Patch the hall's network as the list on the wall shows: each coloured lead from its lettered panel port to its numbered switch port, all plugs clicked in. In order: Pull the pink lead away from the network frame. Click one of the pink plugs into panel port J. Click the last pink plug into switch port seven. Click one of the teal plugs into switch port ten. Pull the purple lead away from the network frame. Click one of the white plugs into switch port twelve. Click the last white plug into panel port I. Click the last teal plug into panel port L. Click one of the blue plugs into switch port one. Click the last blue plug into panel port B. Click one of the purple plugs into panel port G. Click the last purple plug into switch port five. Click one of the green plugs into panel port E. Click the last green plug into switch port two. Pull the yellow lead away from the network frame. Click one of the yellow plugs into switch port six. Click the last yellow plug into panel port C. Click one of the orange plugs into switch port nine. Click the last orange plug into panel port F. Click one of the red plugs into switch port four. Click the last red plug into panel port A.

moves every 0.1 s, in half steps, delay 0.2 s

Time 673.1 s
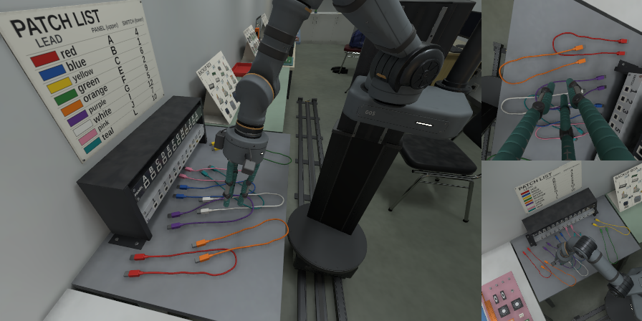C539 R494614358474596490424473441030e540491371

R491518584507580529500e518526484
R490506588507574531500e521528489
R494500591506566533500e524530496
R497494592506560534500
R501488587504552534500
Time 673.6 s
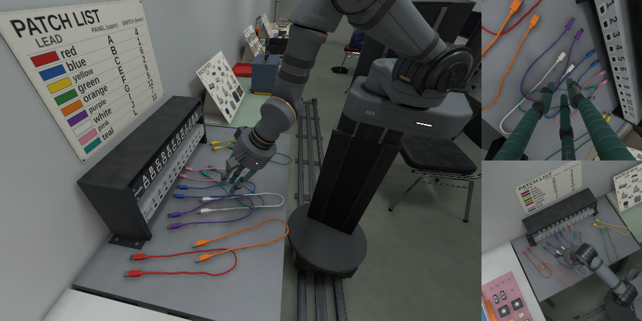C539 R491618377455588516411455496030e545497369

R505484580504546532500
R509484572505542530500
R511484565503536530500
R511484554502528525500
R509484546503522521500
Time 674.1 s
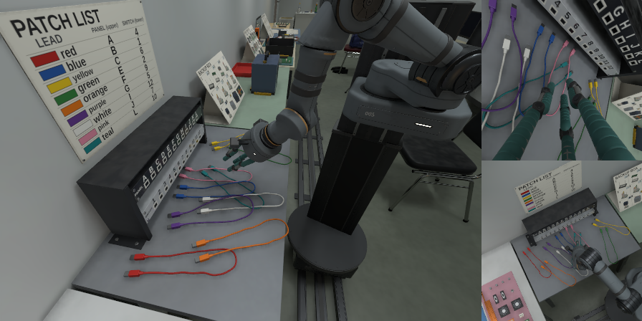C539 R493615399444572540434432531030e550504371

R509488537502518517500
R508492527501514513500
R504494517502510509500
R502496509
hold
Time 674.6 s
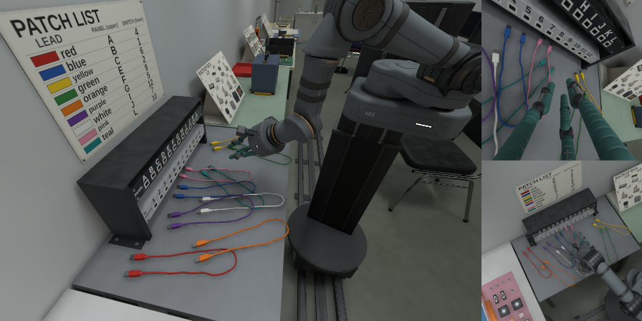C539 R496612410441563550452422540030e553508374

hold
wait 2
R509510496495502497491
R520524493490502491500
R532538489485502484500
R536550488482504481500
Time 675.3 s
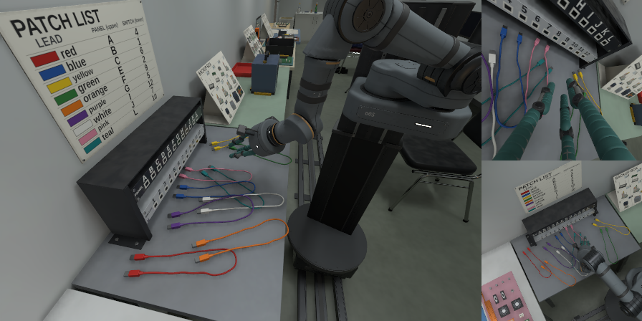C539 R496613410442563551453422541030e553508374

R527556490485502484500
R518556494490502489500
R507534498
R502512499
hold
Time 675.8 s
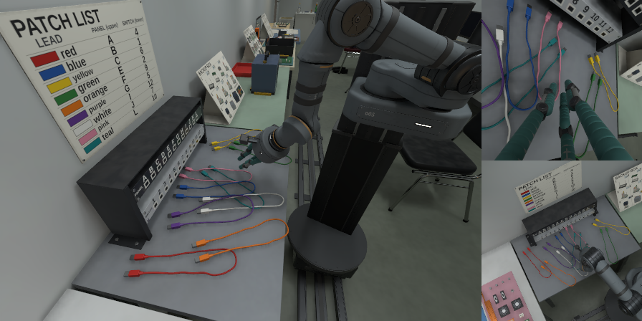C539 R503626408452576544444435551021e550512376

hold
R500524500499498498500
R502546500
R506548501
R513534499
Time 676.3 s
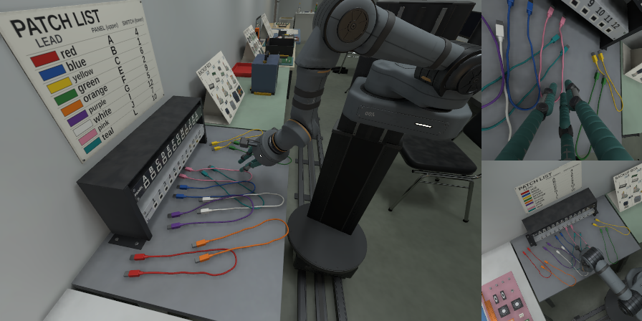C539 R504631408453577543443436552021e548517376

R536518495
R560506490
R577500488
R582500487
R579500489
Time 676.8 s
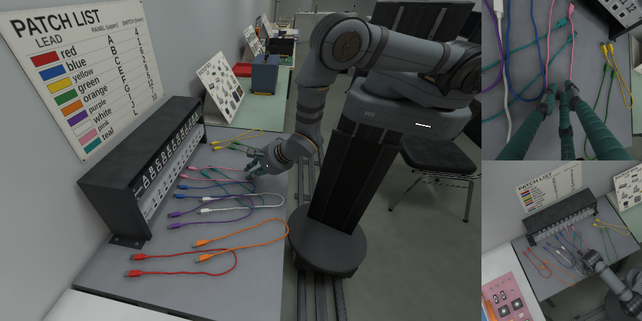C539 R513637407452577543443436552021e553521375

R579502489
R579502489
R579500489
R579500491
R577502490
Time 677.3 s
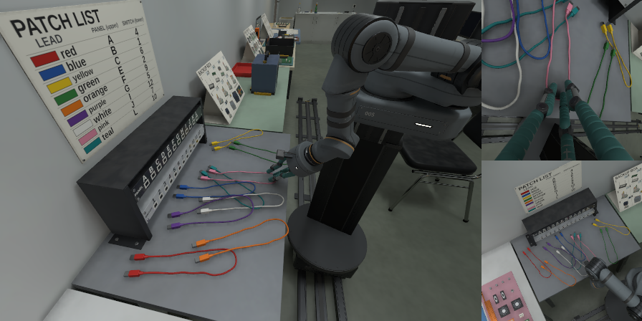C539 R535637403452577542443436552021e563521370

R575506490
R573512489
R566520490
R560526492
R556528491
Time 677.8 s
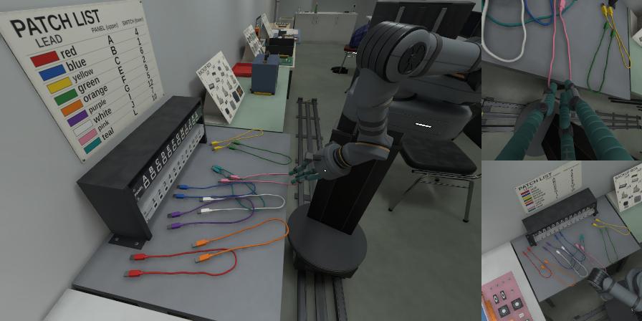C539 R555638401452577543443436552021e574526362

R556528491
R553526493
R547522493
R528514497
hold
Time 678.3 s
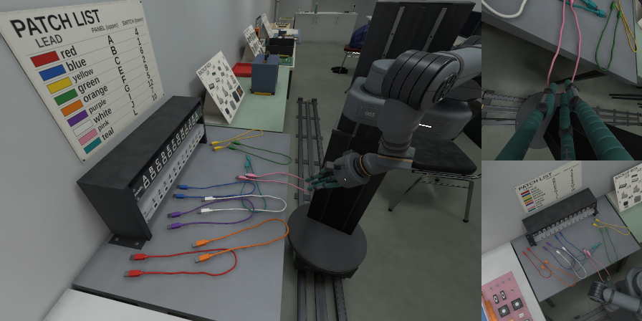C539 R568645399452577543443436552021e583534355

hold
hold
hold
R483482502497500495505
R463464507492500490500
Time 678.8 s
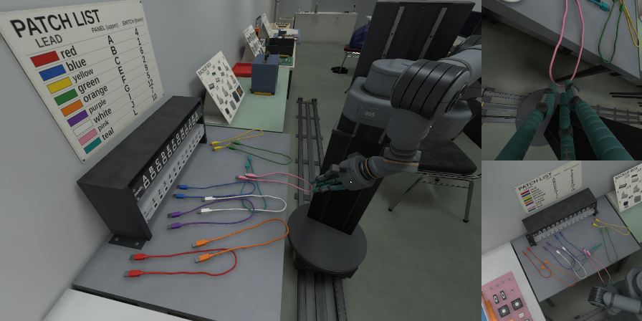C539 R572647399452577543443436552021e586537352

R445448513487500486500
R443438514484500483500
R465436510485500484500e471390583
R495444503487500486500e508408558
R530460495490500491500e538434528
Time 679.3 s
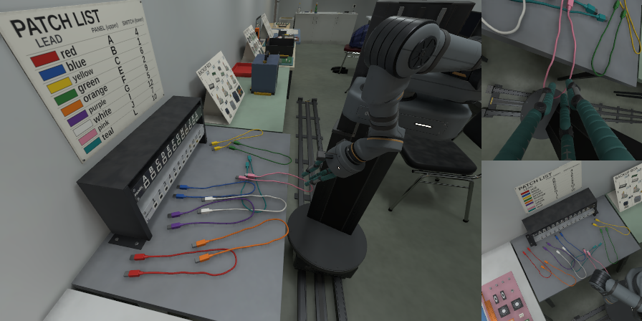C539 R561635401461585535437448557026e572513372

R548476491493500494504e558460506
R519486497497498497500e540476504
R474490504e506486516
R433496512500498498500
R412498515502494500500
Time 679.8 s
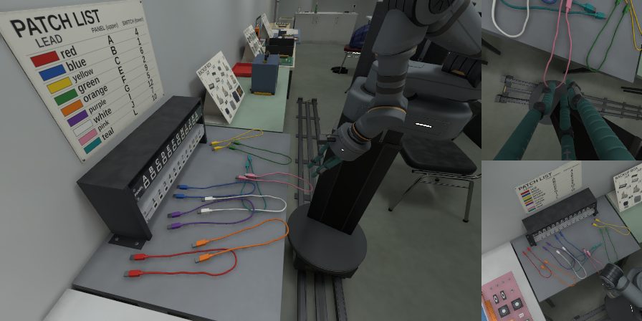C539 R565626400466590529433456560030e580501377

R415492512503488505500
R428492509502484507500
R434488502504476509500
R435486498505470512500
R435486496507466514500
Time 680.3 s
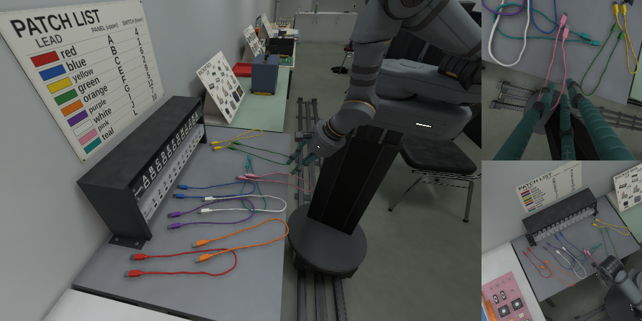C539 R545625403462588528429453552030e574501383

R437486497506466516500
R433488496508468518500
R433494498508470518500
R437506503507478520500
R447514507507488520500
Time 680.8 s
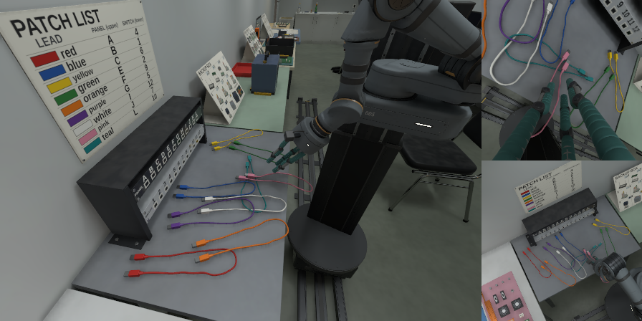C539 R527621402443580519424440526030e573504388

R468512504504496516500
Re448514503
hold
Re453498507
hold
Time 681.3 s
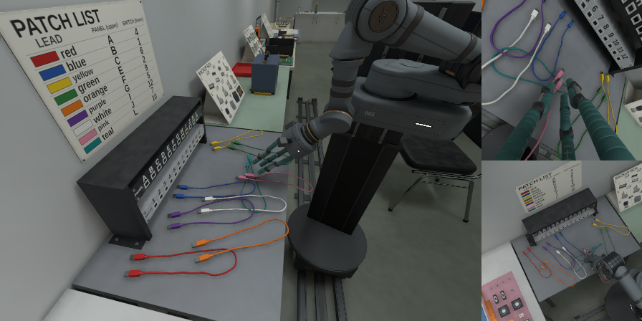C539 R518623403433572518430430517030e570511390

hold
R495508503502498507495
R492514506502496515500e489542510
R492518508503496519500e483558512
R491520510505496522500e482564514
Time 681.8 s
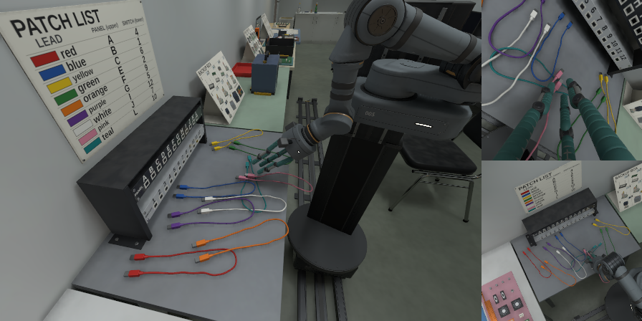C539 R517625403429568517434427515026e569516391

R490522508505496522500
R490522508505496522500
R490520508503496521500e483574518
R494526509503496519500
R493532502
